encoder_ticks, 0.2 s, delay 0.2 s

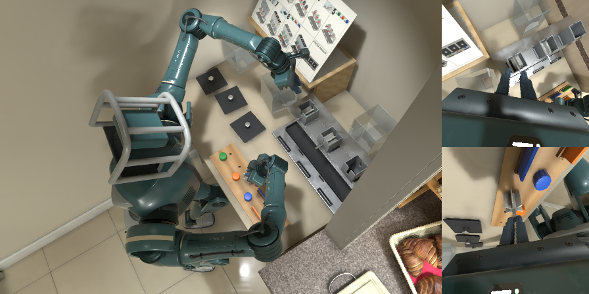R joints 101 3 -117 91 -44 57 92, 317 87 97, -45 23 -86, -46 -89 0, 6. L joints 138 63 -119 107 -82 73 31, 501 303 335, 49 -8 -87, -18 -98 -1, 20. Torso joints 360. Base. Camera 342 -406 1392, -9 42 -90, 99 -1 -11
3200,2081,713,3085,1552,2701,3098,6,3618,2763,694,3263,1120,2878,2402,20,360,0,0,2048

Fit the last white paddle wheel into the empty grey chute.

3237,2096,733,3109,1561,2712,3113,0,3618,2764,694,3264,1119,2878,2402,20,360,0,0,2048
